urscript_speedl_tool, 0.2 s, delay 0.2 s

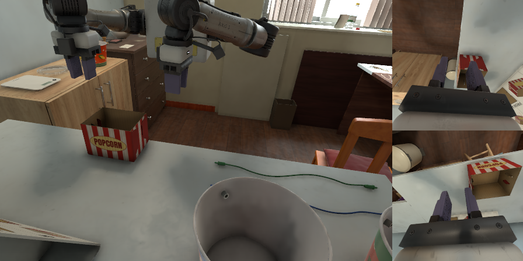R -292 198 596, 0 100 0, 98 0 -18, 30. L -42 209 564, -3 100 1, -27 0 -96, 40. Base. Camera 1250, 2 52 85, 100 -5 0

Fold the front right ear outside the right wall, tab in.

halt
